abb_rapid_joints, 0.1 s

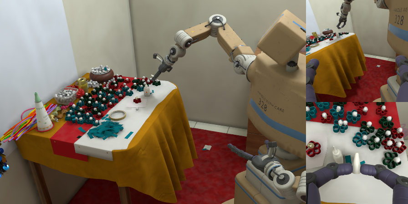R joints 21 116 -23 110 -59 -16 -121, 359 -683 96, 41 -50 -76, -71 -70 7, 9, tips 0 -14 130, 0 12 130. L joints 34 49 -19 121 -58 38 139, 304 106 131, -16 -99 -7, -98 16 -13, 126, tips 0 75 146, 0 -74 147. Torso joints 307. Camera 945 878 869, -30 -82 -49, -92 38 -8
T_ROB_R: MoveAbsJ [21.4,116.0,-22.7,109.5,-58.6,-15.5,-121.2], vmax, fine, tool0;
T_ROB_R: g_MoveTo 9.0;
T_ROB_R: Set_thumb [0.0,-14.0,129.9];
T_ROB_R: Set_index [0.0,11.6,130.2];
T_ROB_L: MoveAbsJ [34.0,48.7,-18.7,120.6,-57.7,38.5,139.4], vmax, fine, tool0;
T_ROB_L: g_MoveTo 126.1;
T_ROB_L: Set_thumb [0.0,74.6,146.0];
T_ROB_L: Set_index [0.0,-74.1,146.5];
Set_torso [306.8];

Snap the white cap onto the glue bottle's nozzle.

T_ROB_R: MoveAbsJ [24.4,116.1,-27.0,116.0,-54.4,-27.8,-119.9], vmax, fine, tool0;
T_ROB_R: g_MoveTo 0.0;
T_ROB_R: Set_thumb [0.0,-12.3,129.2];
T_ROB_R: Set_index [0.0,9.4,129.1];
